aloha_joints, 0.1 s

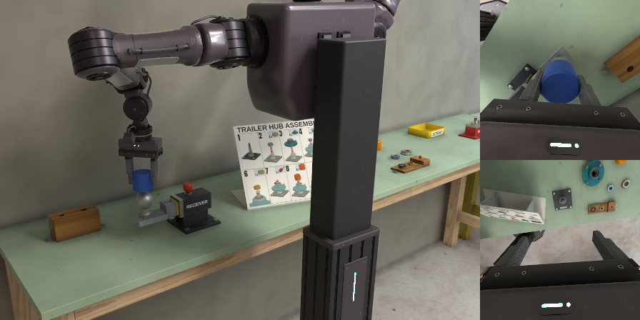R joints 5 144 -9 94 -83 53 90, 356 -500 539, 0 0 -100, 0 -100 0, 110. L joints 73 91 -95 127 -72 -13 -101, 300 359 175, 0 1 -100, 71 71 0, 56. Torso joints 874. Base. Camera -933 838 658, 80 -52 -31, -55 -84 0
[1.276, 1.585, -1.664, 2.223, -1.258, -0.232, -1.755, 0.51, 0.088, 2.514, -0.160, 1.647, -1.457, 0.933, 1.578, 1.00, 0.874, 0.000, 0.000, 0.000]

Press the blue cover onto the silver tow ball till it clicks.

[1.269, 1.581, -1.668, 2.218, -1.247, -0.238, -1.759, 0.42, 0.090, 2.514, -0.160, 1.648, -1.458, 0.934, 1.578, 1.00, 0.874, 0.000, 0.000, 0.000]
